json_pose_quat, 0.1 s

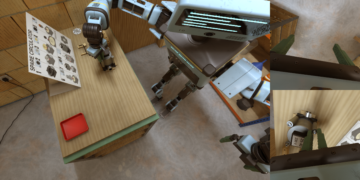R 489 -313 147, 0 0 -100, 93 36 0, 14. L 307 463 231, 0 0 -100, 0 100 0, 110. Base. Camera 646 215 838, -26 -32 -91, -81 59 3
{"right": {"position": [0.489, -0.313, 0.147], "rotation": [0.002, -0.565, -0.825, -0.001], "gripper": 0.014}, "left": {"position": [0.307, 0.463, 0.231], "rotation": [0.001, 0.000, 1.000, 0.000], "gripper": 0.110}, "base": [0.000, 0.000, 0.000]}

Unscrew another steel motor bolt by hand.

{"right": {"position": [0.489, -0.310, 0.147], "rotation": [0.001, -0.753, -0.658, 0.001]}}
